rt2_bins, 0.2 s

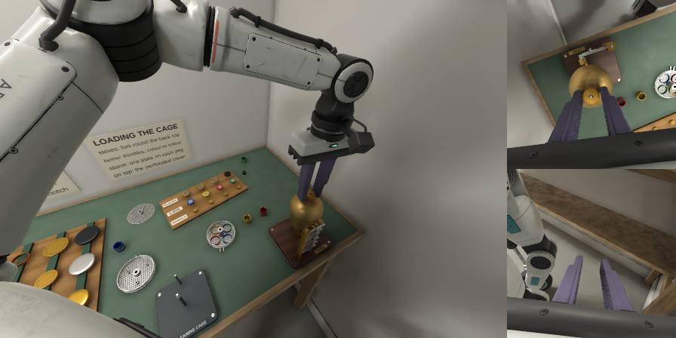R 243 -161 702, 13 88 -46, 99 -14 0, 30. L 483 11 1032, 0 1 -100, -64 77 1, 31. Base. Camera 149 31 1361, 72 28 -64, 36 -93 0

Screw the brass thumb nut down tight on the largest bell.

0 128 128 128 128 128 128 195 128 128 128 128 128 70 250 128 128 128
